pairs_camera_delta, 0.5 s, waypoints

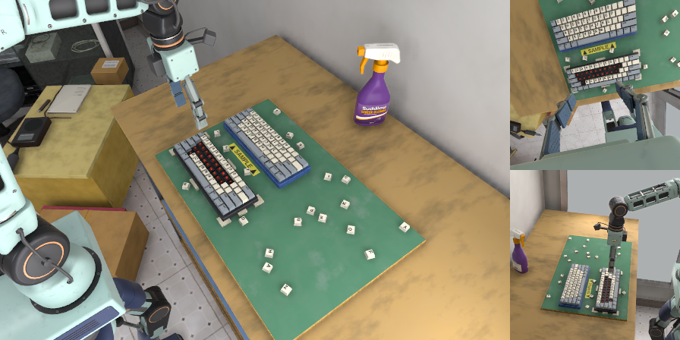R -153 -141 854, 9 62 78, 58 61 -54, 91. Base. Camera 1754, -8 -63 -77

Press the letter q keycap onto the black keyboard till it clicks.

position x=+195 y=+60 z=+26 rotation rx=+1.5 ry=-2.5 rz=-8.1 grip=-61 | base forward=+0 left=+0 turn_left=+0.0
